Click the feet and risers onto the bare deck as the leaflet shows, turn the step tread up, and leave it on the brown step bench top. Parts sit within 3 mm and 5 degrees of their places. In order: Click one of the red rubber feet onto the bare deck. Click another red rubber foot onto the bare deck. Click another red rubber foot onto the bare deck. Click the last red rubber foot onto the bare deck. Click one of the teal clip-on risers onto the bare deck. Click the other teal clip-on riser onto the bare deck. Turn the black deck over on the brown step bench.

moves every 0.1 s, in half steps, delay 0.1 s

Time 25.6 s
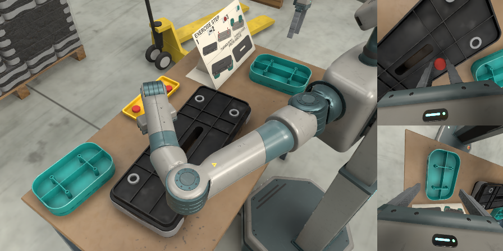C548 R625713581482594471451466420128e718671584 L473730426500600500414500449038e500666345

L526498367e595476401
L526496371e598480409
L524496377e596486419
L523496393e583482438
L518498415e566484455
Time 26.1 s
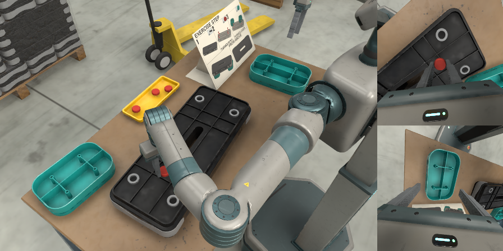C548 R625712581482594471451466420128e718671584 L478730398500600500414500449038e520661324

L513498443e543492472
Le521494487
L503498488
hold
hold
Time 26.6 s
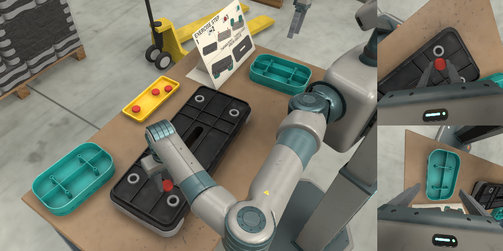C548 R625713581482594471451466420128e718671584 L480730387500600500414500449038e530659318

hold
L511508483
L521518469
L528530459
L528534461e541498476
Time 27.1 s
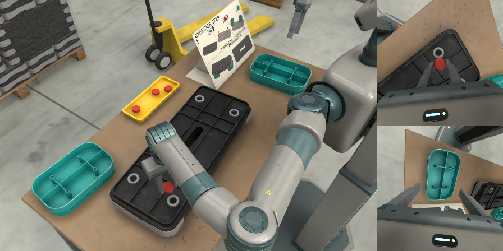C548 R625713581482594471451466420128e718671584 L481731384500600500414500449038e532658317

L521532471e527502485
Re500494500 L511528485e510506494
L504526494
L502524498
L502522498
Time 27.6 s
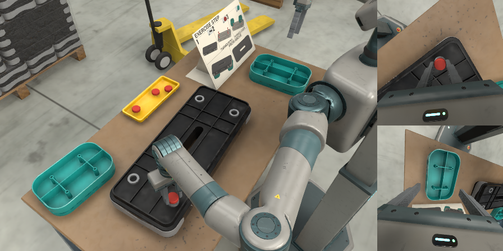C548 R625712581482594471451466420128e718670584 L485738379501600500414500449038e537658314

L502520498500500502500
L502514498
L502510498
hold
hold
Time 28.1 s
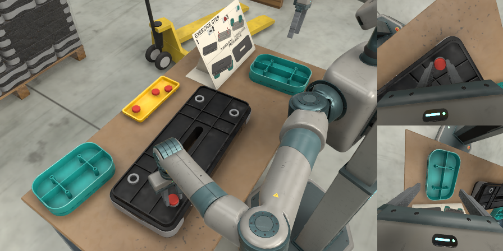C548 R625713581482594471451466420128e718670584 L485741380500600500414500449038e537658314

L502500498
L502494498
hold
L502492498
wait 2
L502492498500500500515
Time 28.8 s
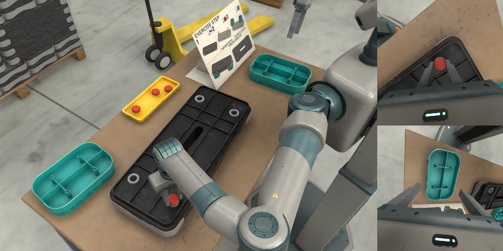C548 R625713581482594471451466420128e718670584 L485741380500600500414500449038e537658314

L502492498500500500512
hold
hold
L502496500
L502476500
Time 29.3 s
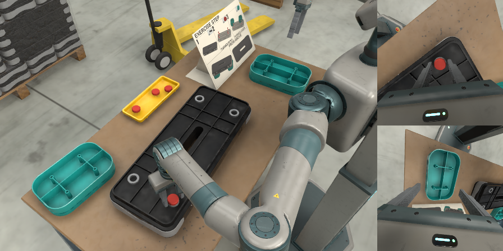C548 R625712581482594471451466420128e718670584 L485740379500600500414500449050e537658314

L500454506
L491440530500502500500e475504513
L479442561e443510531
L466460592500504500500e410520552
R500498500 L459480610500504500500
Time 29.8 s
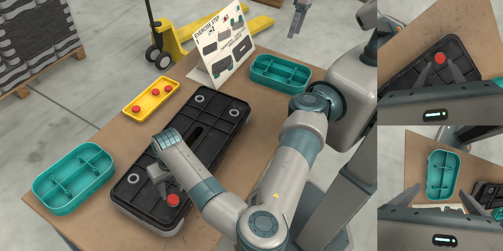C548 R625713581482594471451466420128e718670584 L483732384500600500414500449050e534658315

L456494620500506500500
L456500622500506500500
L456500622
L456500622500506500500
L456498624
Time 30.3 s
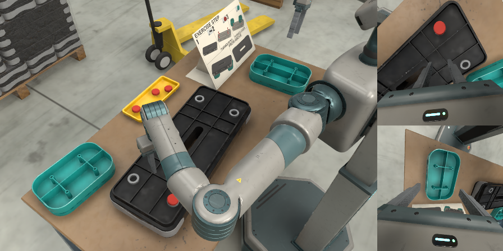C548 R625712581482594471451466420128e718670584 L474730408500600499412500452050e511662332

L456500624502506502500
L456500624502506502500
L456500624
L456498624500506502500
L456498624e440522625
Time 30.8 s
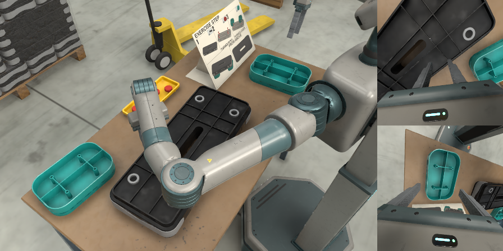C548 R625712581482594471451466420128e718670584 L464730434501600500410500456050e493669355

L456498624500506502500e448512625
L456498624500506502500e454508630
L456498622500506502500e462510630
L456498622502506502500
L456500622
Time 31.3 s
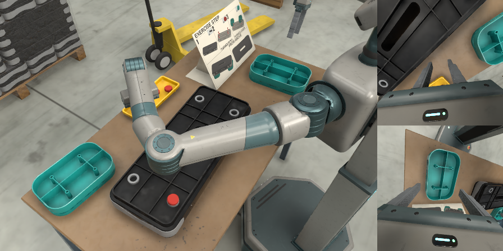C548 R625712581482594471451466420128e718670584 L454730461501600499409500460050e483672381

L454500622502504502500
L454502624500506502500
L456508622
L457528616500504502500
L461550604502504504500
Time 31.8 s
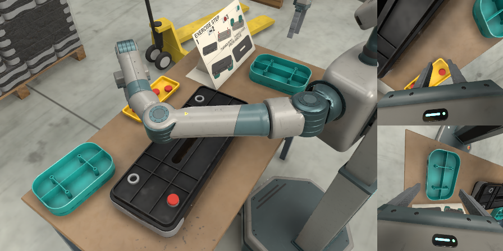C548 R625712581482594471451466420128e718670584 L445731487501600499407501463050e479674410

L468572586e515526609
L475584565e516532589
L482578543e515528565
L487562527500500502500
L493538512
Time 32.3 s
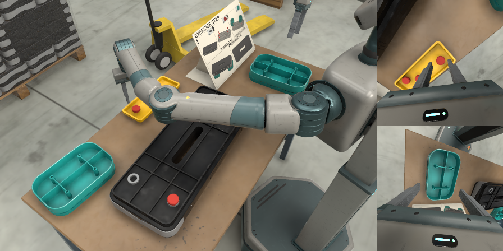C548 R625713581482594471451466420128e718670584 L438745505501600500406501465050e482679432

hold
hold
hold
hold
L502514496
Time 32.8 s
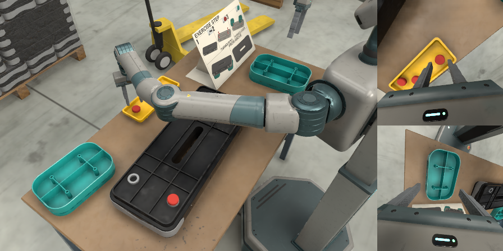C548 R625712581482594471451466420128e718670584 L437750507500600499406500465050e483680435

L502532496
L502546496
L502548498
L502542498
L502534498
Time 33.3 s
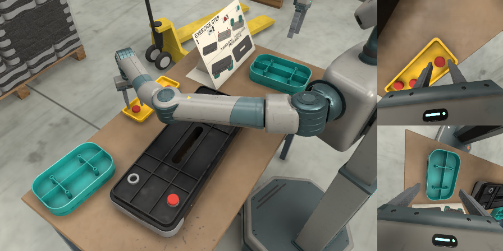C548 R625712581482594471451466420128e718670584 L437756507500600499406500465050e484684435

L502520498
hold
hold
hold
L502498498500500500460
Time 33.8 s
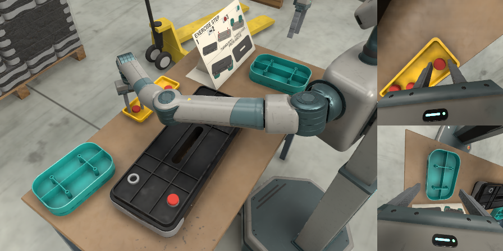C548 R625712581482594471451466420128e718670584 L437761507500600500406500465050e484686436

L502498498500500500460
L502498498500500500461
hold
L502494498
L502476498
L502450496
